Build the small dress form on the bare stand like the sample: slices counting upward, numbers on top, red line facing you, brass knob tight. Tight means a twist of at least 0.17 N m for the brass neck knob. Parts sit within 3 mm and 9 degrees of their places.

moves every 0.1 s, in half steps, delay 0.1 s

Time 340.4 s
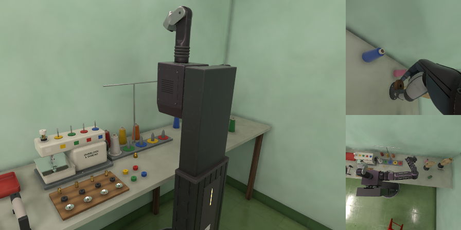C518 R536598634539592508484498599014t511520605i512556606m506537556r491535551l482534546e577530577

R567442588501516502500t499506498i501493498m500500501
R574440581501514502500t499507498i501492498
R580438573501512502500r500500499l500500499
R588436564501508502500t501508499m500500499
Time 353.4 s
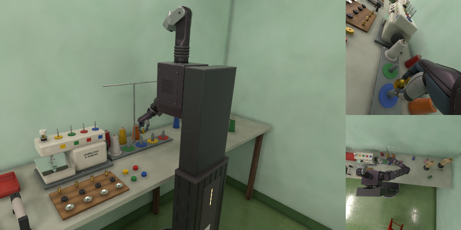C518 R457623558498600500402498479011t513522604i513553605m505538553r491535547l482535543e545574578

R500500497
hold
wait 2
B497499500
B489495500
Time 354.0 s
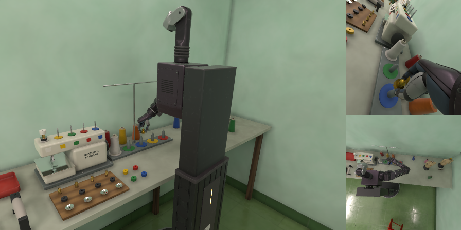C518 R457623558498600500402498479011t513522604i513553605m505538553r491535547l482535543e545574578

B478490500
B466484500
B456480500
Rt500513497i502487496r500501500 B449477500
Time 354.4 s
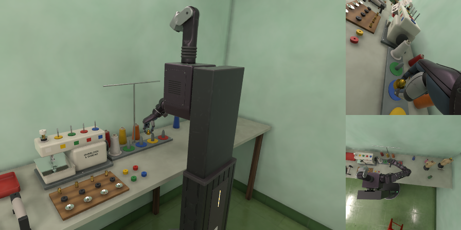C518 R468623555498600500402498479011t513522604i513553605m505538553r491535547l482535543e554574575

Rt500508498i501492497 B444475500
Rt500506499i501493498 B441473500
Rm500500501r500500501l500500501 B442473500
B445474499
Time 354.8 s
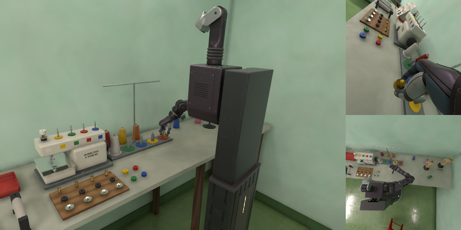C518 R493623546498600500402498479012t512521605i513553605m505538553r491536547l482535543e578574567

Rt501508498m500499502 B450477499
B458481500
B468485500
B479490500
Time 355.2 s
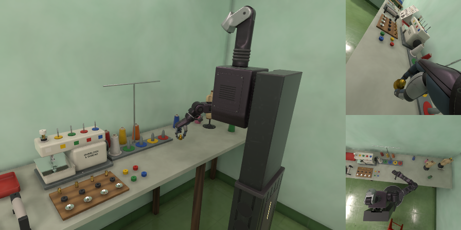C518 R515623540498600500402498479011t513521604i513554605m505537555r491536548l482535544e601574560

B491496500
B498496500
B499490500
B498481500
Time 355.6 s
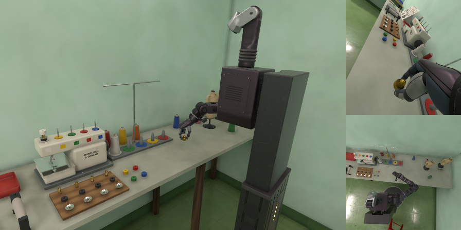C518 R519623539498600500402498479011t513521604i513554605m505537555r491536548l482535544e608574559

B496473500
B495465500
B493458500
B493453500
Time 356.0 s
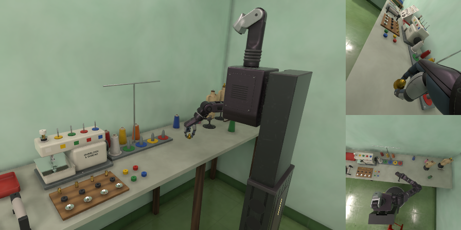C518 R529623547498600500402498479011t513521604i513554605m505537555r491536548l482535544e615574565

R499500498 B492448500
B492444500
B492441500
B492439500
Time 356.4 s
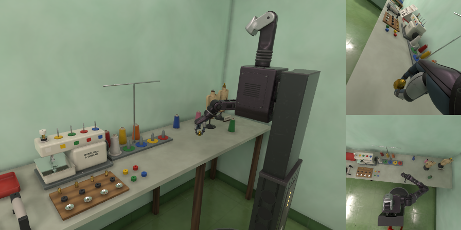C518 R547623562498600500402498479011t513521604i513554605m505537555r491536548l482535544e632574579

B491439500
B491440499
B491442499
B492443500
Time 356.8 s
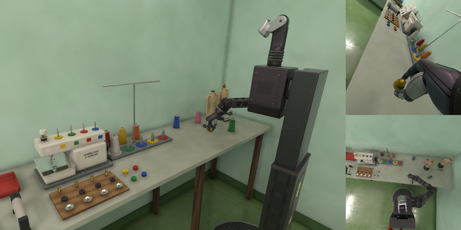C518 R567623579498600500402498479011t513521604i513554605m505537555r491536548l482535544e653574596

B493447500
B494453500
B494459500
B495466500
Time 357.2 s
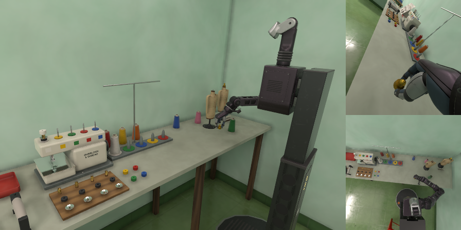C518 R586623594498600500402498479011t513521604i513554605m505537555r491536548l482535544e674574613

B496473500
B497481500
B498489500
hold
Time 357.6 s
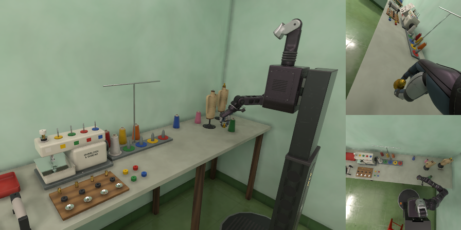C518 R593623599498600500402498479011t513521604i513554605m505537555r491536548l482535544e680575618

hold
hold
hold
hold
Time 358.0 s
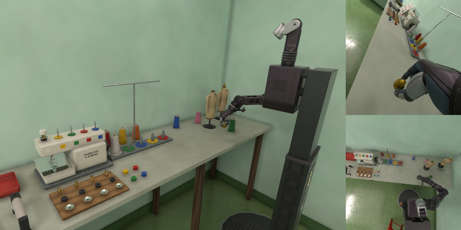C518 R592623599498600500402498479011t513521604i513554605m505537555r491536548l482535544e681574619

hold
hold
hold
R496482520
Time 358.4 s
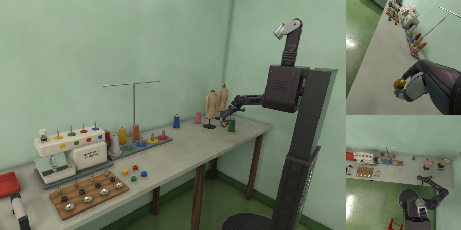C518 R593623600498600500402498479011t513521604i513554605m505537555r491536548l482535544e681574619

R493462543
R489438569
R485422583
R484410588500498500500
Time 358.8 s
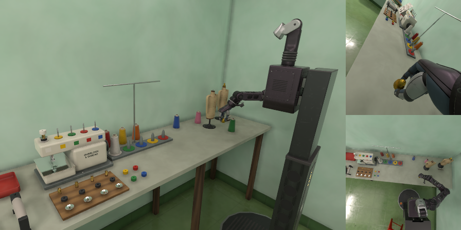C518 R591615609498600500402498479011t513521604i513554605m505537555r491536548l482535544e680570622

R486406587t500508498i501491497
R485404583500496500500t501510498i502489497m500501499
R485402580499496498500t501512497i502488496r500500499l500500499
R486400581499494498500t501513497i502487496m500501499
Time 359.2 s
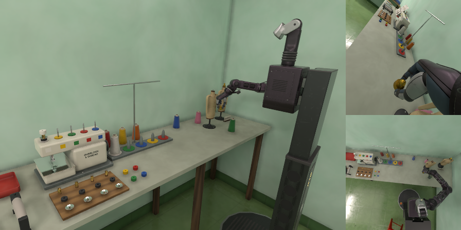C518 R588596627498600499403498477011t513521604i513553605m505537554r491536548l482535544e677560627

R486402581500492500500t501515496i502486495m500500499e462452520
R486402581498492501500i502485495e462430523
R486402581498494501500t501515496e459414523
R486402581e455406518
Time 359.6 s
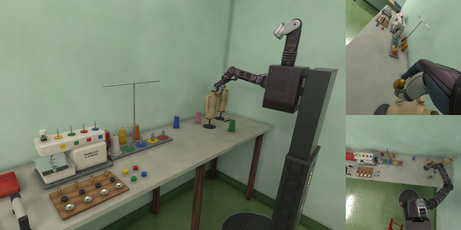C518 R586576644498600498404498472011t513521604i513553605m505538553r491536547l481535543e670549632

R488402580e451406511
R488404580502506499500
R488416577500510500500
R489450563500510500500e442438492
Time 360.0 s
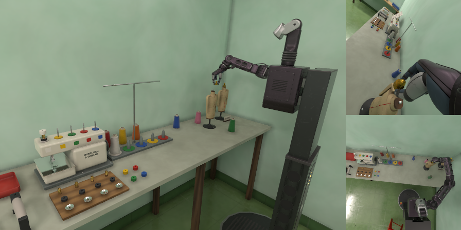C518 R583557661498600497404498473011t513521604i513552605m505537553r491536547l481535543e660532634

R491490550500508500500e452452491
R495538537503508500500e473490497
R497572521e486528502
R499574508502502499500t501513497i502488496e497534503
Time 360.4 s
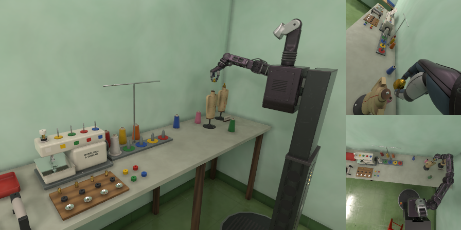C518 R581558671498600497402497478011t513521604i513552605m505537553r491536547l481535543e650524632

R500552503t501508498i501492498
R500524497i501493498
R500508494t501507499i501493498m500500501l501500501
Rr500500501
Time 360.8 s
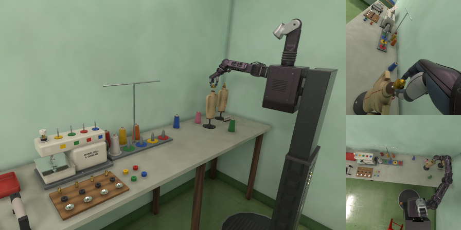C518 R581568672498600497402498478012t513521604i513553605m505537553r491536547l481535543e649529633

hold
R500498497i501493498m500500501
hold
hold
R499508496495500497500
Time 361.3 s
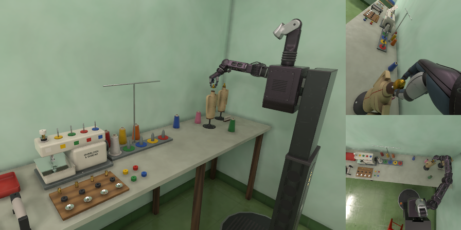C518 R581568672498600497402498478012t513521605i513553605m506537554r491536548l482535544e649529633

R499518496490500495500
R499524496492500497500
R499522496496504498500
R502512499500526500500
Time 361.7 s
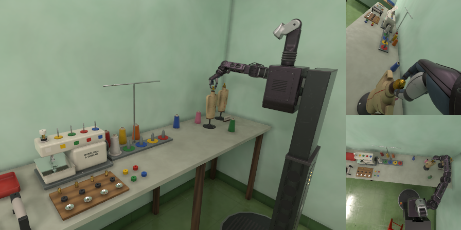C518 R581572672501600492402499479012t513521605i513553605m506537554r491536548l482535544e645531632

R504504499500552500500
R505500496501566502500
R503498497501570502500t501509498
R503498497500570500500t501510498i501491498e552476502
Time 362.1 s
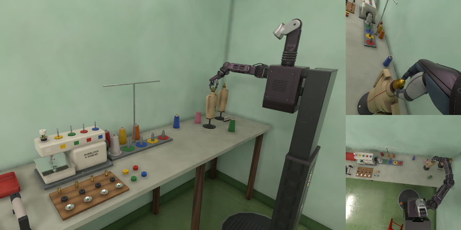C518 R582573672498600493402499519011t512521605i513553605m506537554r491536548l482535544e660531634

R503498497500570500500t502511497i502490497m500500499r500500499
R502498496501570502500t502507498i501493498
R502498496500566503500
R500498497500544503500m500500501
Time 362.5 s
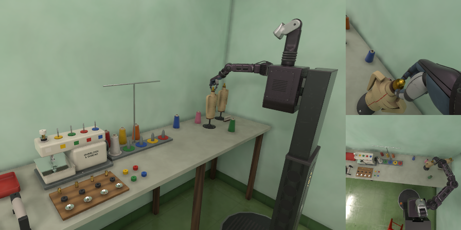C518 R582573672495600495418498557011t512521604i513553605m506537553r491536548l482535544e665527634

Rt502509498i501492498
Rt503508499i501494499
hold
Ri501494498r500500501
R500500494506500500500t501504499i500497499
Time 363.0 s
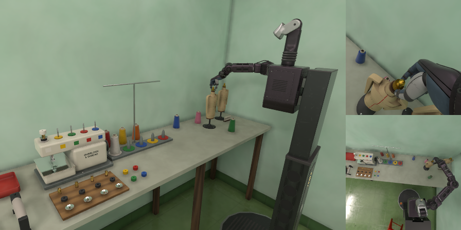C518 R582573672493600496426498568012t512521605i513552606m506537554r491536548l482535544e665525634

R502504490520502501500t499500500i499500500r500500499e516496500
R505506485531502505500t500498500i500502500r500500499e524498500
R508508479535502506500t500496500i500504500e531506499
R518506481527502506500t500490500i500511500m500500502r500500501l500500501e536508498
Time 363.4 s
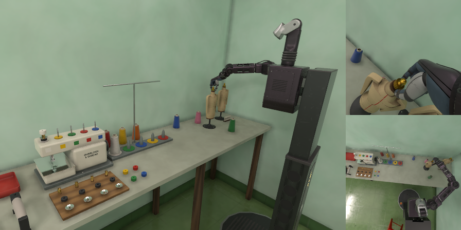C518 R582573671492599507427489567013t511520605i512555606m506537554r492536548l482535544e668525634

R535502488514500504500t501485500i501520499l500500502
R545500484t501489500i501518498m500499506r500498505l500498504
R539498471i501512498m500500505r500499504
R521500460i500501500m500500504r500500503l500500502
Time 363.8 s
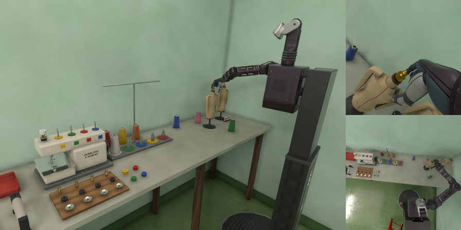C518 R589574669489597519428479566039t512506605i513578605m506537559r492534551l482533547e678526633

R494500454i500494501m500500502r500500503l500500501
R474502461i502488502r500500502l500500501
R458502476i504485503m500500501
R457500490i505482503r500500501l501500501
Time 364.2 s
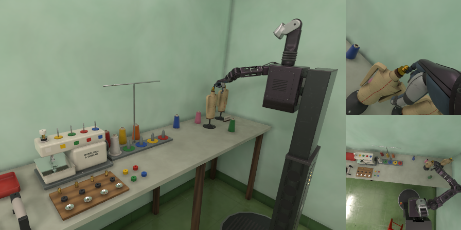C518 R591575665489597520430478568044t512505605i509586603m506537562r492534554l482533548e679527633

R467500505500492497500i506480503
R499502517i506478502
R531506523i502484500l500500501
R546506510m499500501
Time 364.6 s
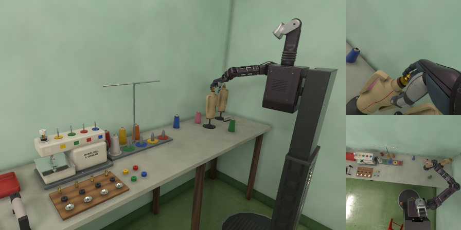C518 R585574666489597520428478566037t512505605i516573606m506537562r492534555l482533549e675527633

R543506486e534496494
R525500462
R495496449i501483500
R468496467i499500500
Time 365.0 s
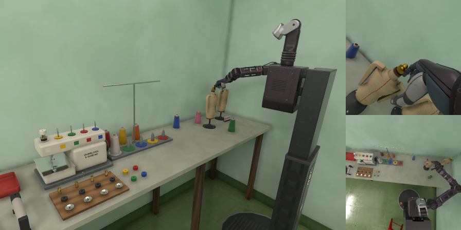C518 R592575666489597519428479566033t512505605i514566605m505537563r492534555l482533550e680526633

R455502494i498510501
R468504521i498511500
R488500535i499508500
R512498538i498509499
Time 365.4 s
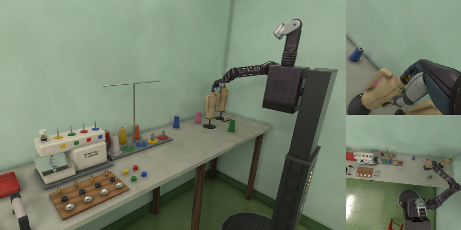C518 R585575663489598519427479565034t512505605i514567606m505536562r492534555l482533550e674526634

R533500532i498508499
R544506517
R539504487i497496500m501500500
R518498463i499494501
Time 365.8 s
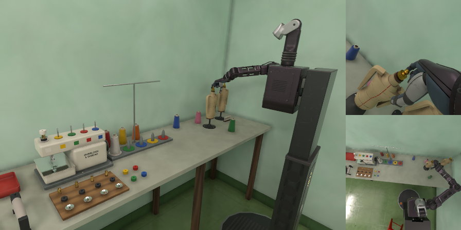C518 R589575668489598519428479566041t512505605i512581604m505536563r492534555l482533550e677527633

R490494453i500494501
R468498467
R454500490i502499500
R462502517i502502500e464492505
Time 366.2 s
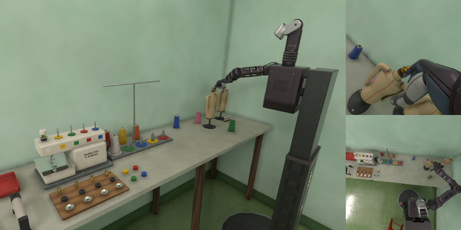C518 R590575662489597520428479566036t512505605i511570605m506536563r492534555l482533550e678527633

R482500537i501508500
R509502540i500509500
R535502533i498510500
R546506516i498505500
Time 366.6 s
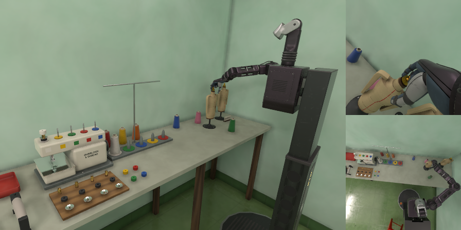C518 R585574665489597520427479565036t512505605i515572606m505536562r492534555l482533550e674526633

R539502490i497497500
R519498464i498492501
R492496454i500491501
R468498467i502493501
